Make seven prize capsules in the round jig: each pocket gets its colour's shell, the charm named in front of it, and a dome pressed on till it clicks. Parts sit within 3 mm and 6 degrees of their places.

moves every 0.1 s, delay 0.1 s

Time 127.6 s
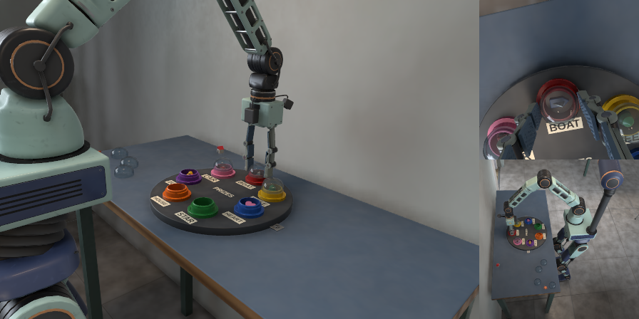C519 R515589489500600500571500430063e469457447

hold
hold
hold
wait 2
R500493501500498500500
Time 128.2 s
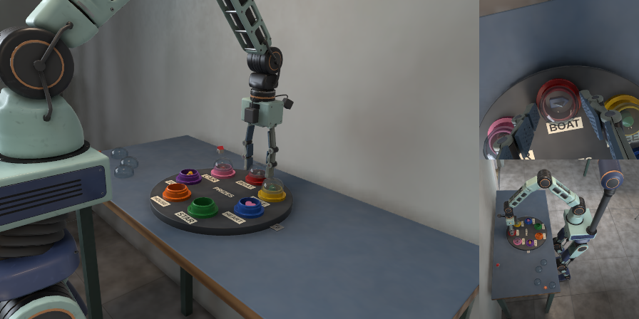C519 R515589489500600500571500430063e469456447

R499484502500494500500
R497474508500489500500
R494471515499485500469
R489480530499483500500
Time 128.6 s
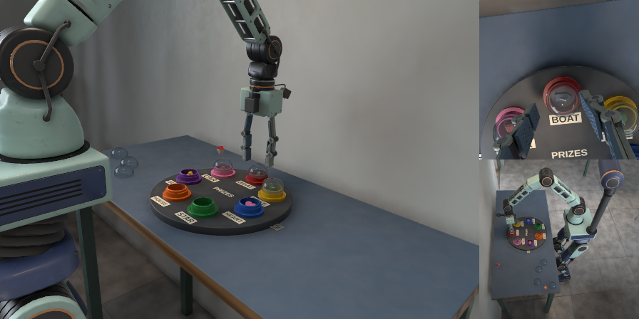C519 R514579492500600500581500441060e466452445

R483493542500482500500
R482502548500482500500
R481506549500482500500
R482508548500482500500
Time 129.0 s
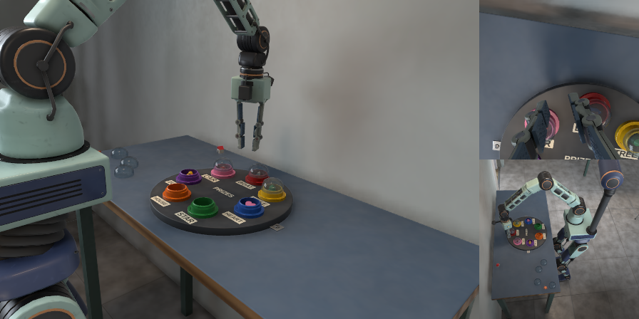C519 R506578512500600499594500465032e464458453

R481508548501482500500
R482507548501482500500
R482507547501482500500
R482507548500482500500
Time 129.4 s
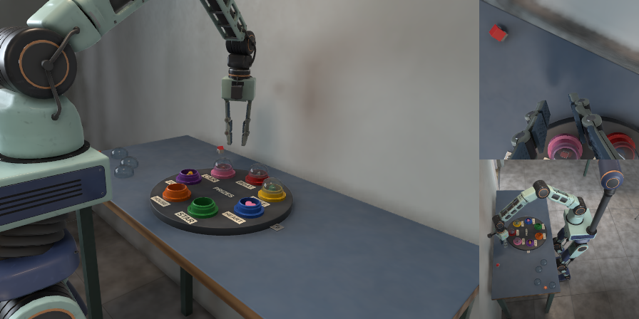C519 R498581533500600500600500492032e464468464

R481507548500482500500
R481508549501482500500
R482508546501482500500
R486508538501482499500
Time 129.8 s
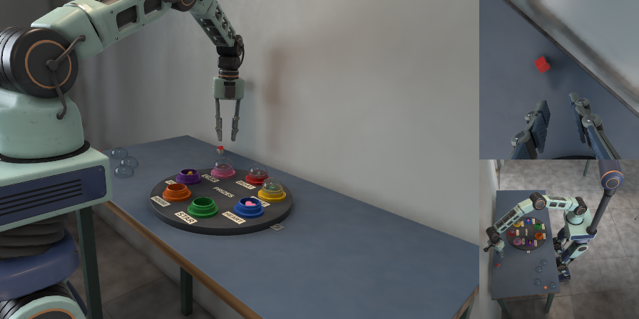C519 R490585553499600499598501519032e460485477

R489509529501483499500
R494509518501488500500
R498508510501493500500
R500505504501497500500
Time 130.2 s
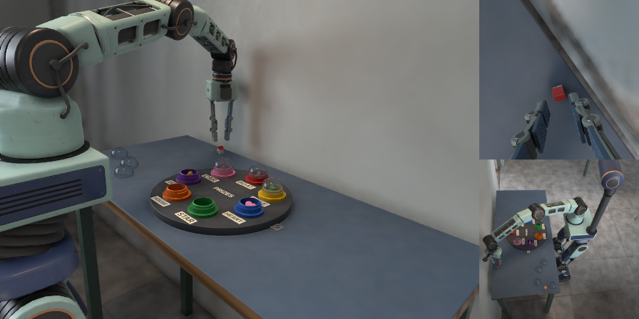C519 R487589562500600499593500538032e457496483

R500501501501499500500
hold
hold
R500506501500498500500
